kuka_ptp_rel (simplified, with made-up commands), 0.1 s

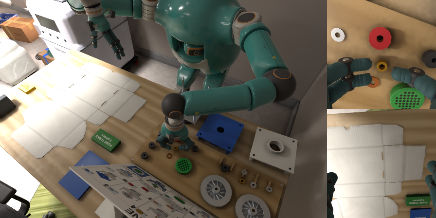R joints 116 77 -43 114 112 -115 -19, 439 -220 957, 0 0 -100, 0 100 0, 126, tips 0 -75 146, 12 74 147, -12 74 147. L joints 111 63 -72 90 91 -88 -23, 585 193 757, 0 0 -100, -27 96 0, 25, tips 0 22 129, 12 -20 130, -12 -20 130. Torso joints 293. Base. Camera 882 392 1406, -51 -40 -77, -55 83 -7

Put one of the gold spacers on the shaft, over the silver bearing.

L: PTP_REL {A1 -0.38, A2 -0.07, A3 -0.08, A4 0.03, A5 -0.27, A6 0.35, A7 0.01}
L: GRIP(24.9)
